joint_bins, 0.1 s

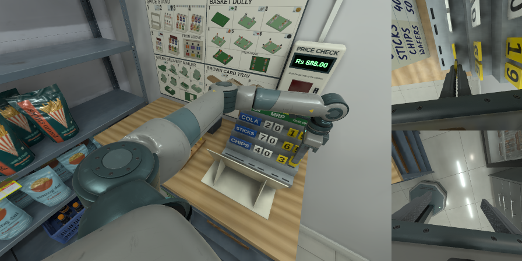R joints -14 130 20 119 -55 74 -144, 457 -392 350, 0 0 -100, 0 -100 0, 128. L joints 82 32 -82 86 -98 93 168, 680 188 123, 0 0 -100, 91 41 0, 5. Torso joints 766. Base. Head 57 41. Camera 102 70 640, 41 64 -65, 84 -54 0

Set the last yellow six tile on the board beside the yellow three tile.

128 128 128 128 128 128 128 255 128 128 128 127 128 128 128 0 128 128 128 128 128 128
